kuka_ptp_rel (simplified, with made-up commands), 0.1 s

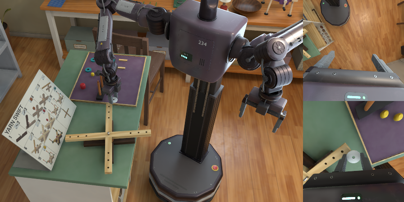R joints 74 94 -110 125 -59 -19 18, 267 -374 918, 0 0 -100, -99 -13 0, 38. L joints 15 140 4 124 -74 51 126, 331 359 1291, 0 0 -100, 0 100 0, 110. Torso joints 851. Base. Camera 1098 418 2084, -58 -38 -72, -56 83 1

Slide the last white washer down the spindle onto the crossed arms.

R: PTP_REL {A1 3.53, A2 -5.09, A3 -2.40, A4 -2.30, A5 -0.92, A6 0.82, A7 3.34}
R: GRIP(34.6)
L: PTP_REL {A1 0.01, A2 -0.33, A3 -0.17, A4 0.32, A5 0.18, A6 -0.43, A7 0.29}
SET_torso({t1 2.6})
